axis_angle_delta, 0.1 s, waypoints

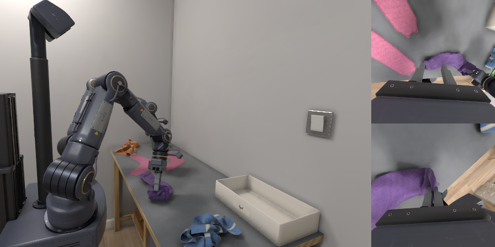R 379 -85 823, -19 -29 -94, -51 -79 34, 4. L 465 203 921, 3 -34 -94, 8 -94 34, 42. Base. Camera 94 -906 1231, 44 89 -14, 90 -44 4

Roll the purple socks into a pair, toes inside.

right position: 0.3 0.6 0.5; rotation: -0.84 0.55 0.00 3.1; gripper: 0.0
left position: 0.0 -0.1 0.0
base: 0.0 0.0 0.0
